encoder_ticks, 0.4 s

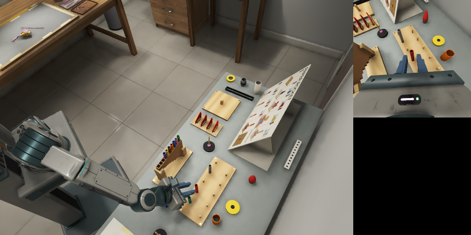R joints 76 48 17 93 66 32 61, 467 -514 864, 75 -6 -66, -7 -100 0, 24. Torso joints 475. Base. Camera 336 -794 1785, 25 52 -81, 82 -56 -11
2917,2596,2245,3112,2801,2417,2741,24,475,0,0,2048

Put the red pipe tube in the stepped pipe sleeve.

2901,2639,2261,3077,2797,2389,2745,24,474,0,0,2048
